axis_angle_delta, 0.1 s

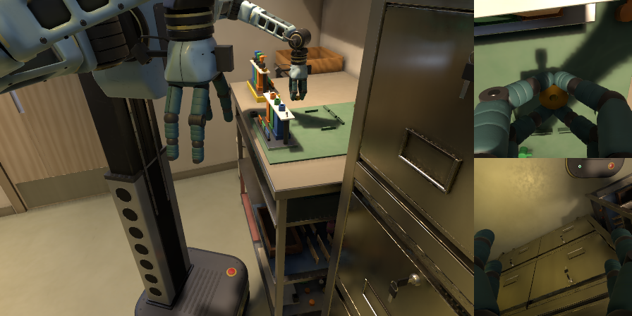R 303 -328 1209, 0 0 -100, 0 100 0, 112, tips 19 -66 131, 19 66 131, -19 66 131, -19 -66 131. L 363 458 982, 1 0 -100, -32 95 0, 0, tips 19 8 129, 19 -7 129, -19 -7 129, -19 7 129. Base. Camera 477 -694 1402, -27 81 -52, 96 28 -6

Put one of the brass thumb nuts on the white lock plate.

right position: 0.0 0.0 0.0; rotation: 0.22 -0.98 -0.02 0.1
left position: -6.6 0.5 4.2; rotation: 0.00 0.02 1.00 22.8; thumb: -0.1 -0.4 -0.2; index: 0.0 0.9 -0.4; middle: 0.0 0.9 -0.4; ring: 0.0 -0.9 -0.5
